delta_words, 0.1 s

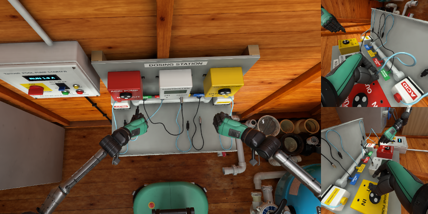R 254 898 202, -3 65 76, -100 0 -4, 10, tips 15 29 124, 15 65 125, 6 43 74, -10 40 66, -22 39 60. L -94 960 210, -14 67 73, -99 -17 -3, 0, tips 13 -36 126, 16 -53 126, 6 -45 63, -10 -43 56, -22 -42 51. Camera 1156, 1 97 26, 100 -1 0

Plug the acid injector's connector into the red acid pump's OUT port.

R right 0 tipaway 0 open 1t500500500i500500500m500500500r500500500l500500500 L left 5 up 5 away 21 tipnear 1 tipleft 1t503490498i501509498m500501503r500501502l501501502
